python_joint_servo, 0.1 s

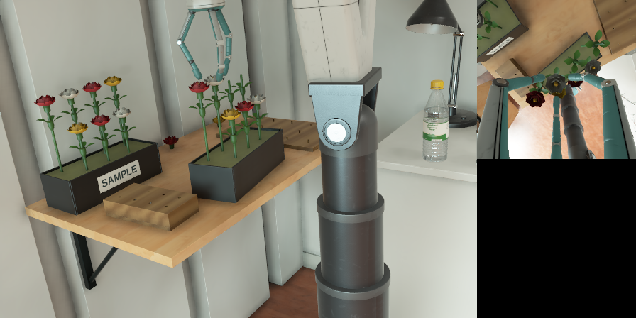R joints 78 58 -70 125 -90 102 47, 364 -188 270, 0 0 -100, -95 -31 0, 56, tips 0 -34 199, 30 17 199, -29 17 199. Torso joints 509. Base. Camera -235 845 498, 45 -82 -35, -89 -44 -10
arm.servo_j([1.360, 1.017, -1.220, 2.176, -1.573, 1.774, 0.822])
arm.gripper.move(0.056)
arm.move_thumb(0.000, -0.034, 0.199)
arm.move_index(0.030, 0.017, 0.199)
arm.move_middle(-0.029, 0.017, 0.199)
torso.move(0.509)
base.move(0.000, 0.000, 0.000)

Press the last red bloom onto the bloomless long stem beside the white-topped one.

arm.servo_j([1.419, 1.012, -1.181, 2.141, -1.511, 1.828, 0.874])
arm.gripper.move(0.057)
arm.move_middle(-0.030, 0.018, 0.199)
